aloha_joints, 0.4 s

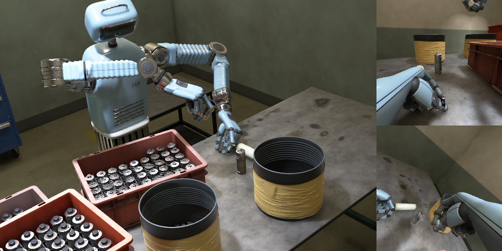R joints 118 62 -91 105 -86 41 -151, 571 23 1062, -3 -3 -100, 71 70 -4, 0, tips 16 81 126, 25 92 127, 7 93 127, -9 63 64, -21 62 56. L joints 10 78 -28 122 47 -18 67, 479 187 816, -7 -61 -79, -99 11 0, 2, tips 18 -68 128, 17 -109 128, 7 -65 81, -9 -63 65, -22 -62 57. Torso joints 316. Camera 1718 -819 1793, -72 50 -47, 61 79 -10
[0.173, 1.361, -0.482, 2.133, 0.813, -0.306, 1.166, 0.02, 0.018, -0.068, 0.128, 0.017, -0.109, 0.128, 0.007, -0.065, 0.081, -0.009, -0.063, 0.065, -0.022, -0.062, 0.057, 2.055, 1.085, -1.589, 1.827, -1.499, 0.721, -2.636, 0.00, 0.016, 0.081, 0.126, 0.025, 0.092, 0.127, 0.007, 0.093, 0.127, -0.009, 0.063, 0.064, -0.021, 0.062, 0.056, 0.316]

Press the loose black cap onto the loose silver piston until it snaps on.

[0.173, 1.361, -0.482, 2.134, 0.812, -0.307, 1.166, 0.01, 0.017, -0.071, 0.125, 0.017, -0.110, 0.128, 0.007, -0.068, 0.082, -0.009, -0.063, 0.070, -0.021, -0.062, 0.059, 2.056, 1.085, -1.589, 1.828, -1.499, 0.721, -2.636, 0.00, 0.016, 0.082, 0.125, 0.025, 0.092, 0.127, 0.007, 0.092, 0.126, -0.010, 0.063, 0.064, -0.021, 0.061, 0.056, 0.316]
